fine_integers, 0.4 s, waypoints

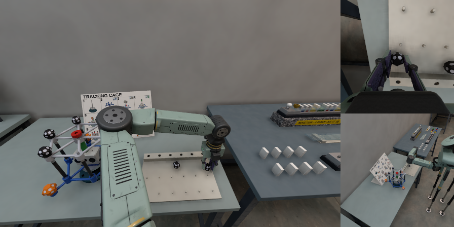R 559 -293 29, 0 -1 -100, 15 99 -1, 30. Base. Camera 242 -22 582, 81 -21 -55, -25 -97 0
55936,-29327,2917,-2369,-31315,92,3009,0,0,0

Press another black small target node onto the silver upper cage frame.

56009,-27848,5221,-2369,-31313,91,39,2,2,0
